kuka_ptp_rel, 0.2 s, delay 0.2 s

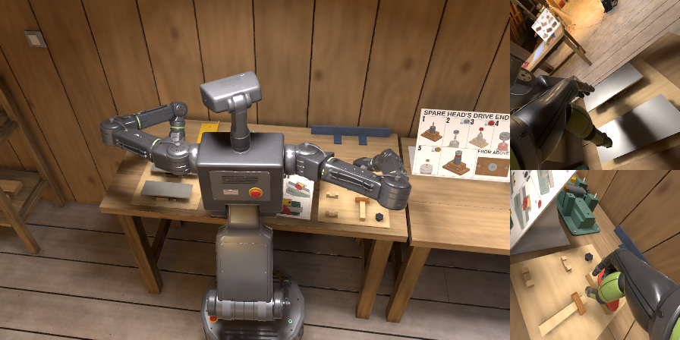R joints 77 128 -103 122 122 -44 -57, 201 -444 124, -4 9 -99, 86 51 1, 14, tips 15 27 125, 15 67 125, 6 44 74, -10 40 66, -21 39 60. L joints 86 66 -98 114 109 -107 -136, 291 322 136, 1 0 -100, 100 -10 1, 96, tips 15 13 123, 21 -106 124, 4 -106 125, -13 -107 122, -28 -104 102. Torso joints 466. Base. Camera -1079 -141 1501, 69 6 -72, 5 -100 -3

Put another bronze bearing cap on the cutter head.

R: PTP_REL {A1 -5.91, A2 0.27, A3 -2.30, A4 1.64, A5 -7.27, A6 12.85, A7 12.44}
R: GRIP(13.4)
L: PTP_REL {A1 -0.08, A2 -0.03, A3 -0.04, A4 -0.03, A5 -0.08, A6 0.08, A7 -0.03}
